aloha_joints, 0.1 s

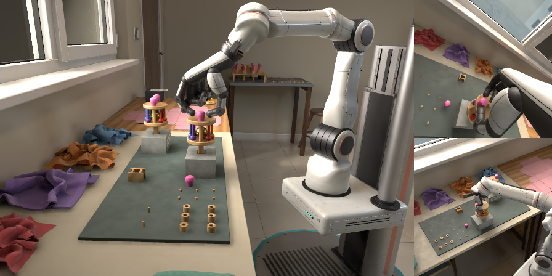R joints -17 -11 103 -52 77 35, 548 55 190, -1 0 -100, 84 -54 0, 18, tips 24 38 155, 24 95 156, 9 62 105, -14 57 93, -30 56 84. Torso joints 244. Base. Camera 745 937 410, -23 -93 -30, -97 23 1
[-0.289, -0.195, 1.805, -0.901, 1.340, 0.605, 0.13, 0.024, 0.038, 0.155, 0.024, 0.095, 0.156, 0.009, 0.062, 0.105, -0.014, 0.057, 0.093, -0.030, 0.056, 0.084, 0.244, 0.000, 0.000, 0.000]

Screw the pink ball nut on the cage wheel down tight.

[-0.289, -0.195, 1.805, -0.902, 1.340, 0.606, 0.09, 0.024, 0.043, 0.155, 0.024, 0.090, 0.156, 0.009, 0.062, 0.105, -0.014, 0.057, 0.093, -0.030, 0.055, 0.084, 0.244, 0.000, 0.000, 0.000]
